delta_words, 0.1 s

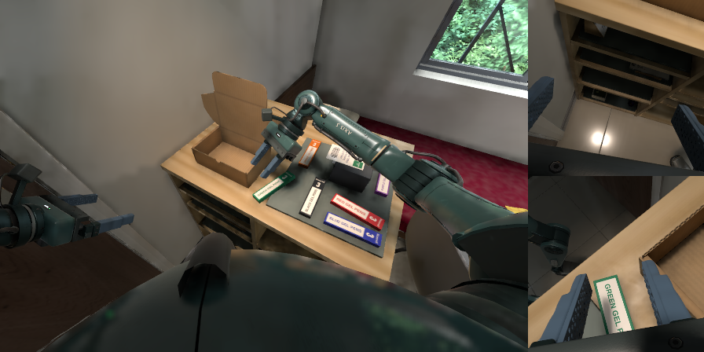R -11 428 390, -59 73 -34, -50 0 87, 48. L -351 397 237, 31 71 64, 90 0 -44, 110. Base. Head -12 50. Camera 541, 0 77 64, 100 0 0

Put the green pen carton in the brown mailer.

R right 15 near 3 ccw 7 tipleft 1 open 11 L right 0 tipaway 0 B500500500
